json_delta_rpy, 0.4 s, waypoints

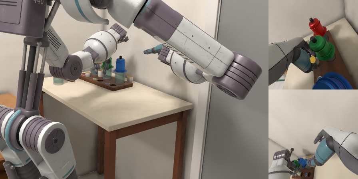R 674 -59 260, 33 91 -25, 94 -35 0, 50, tips 21 10 153, 21 106 155, 9 54 93. L 761 326 81, -9 -4 -99, 1 -100 4, 26, tips 21 -34 153, 34 -80 155, 9 -81 154. Base. Camera -803 -813 581, 82 48 -30, 51 -86 4

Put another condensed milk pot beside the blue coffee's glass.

{"right": {"position": {"x": 0.9, "y": -0.6, "z": -0.7}, "grip": 0.43, "thumb": {"thumb_x": 0.1, "thumb_y": 0.1, "thumb_z": 0.0}, "index": {"index_x": 0.0, "index_y": 0.2, "index_z": 0.0}, "middle": {"middle_x": 0.0, "middle_y": 0.2, "middle_z": -0.8}}, "left": {"position": {"x": 0.0, "y": 0.0, "z": -6.0}, "grip": 0.10, "thumb": {"thumb_x": 1.9, "thumb_y": -11.4, "thumb_z": -2.4}, "index": {"index_x": -1.1, "index_y": 8.0, "index_z": -2.0}, "middle": {"middle_x": -0.1, "middle_y": 3.7, "middle_z": -1.2}}, "base": {"forward": 0.4, "left": -0.3, "turn_left": 0.0}}
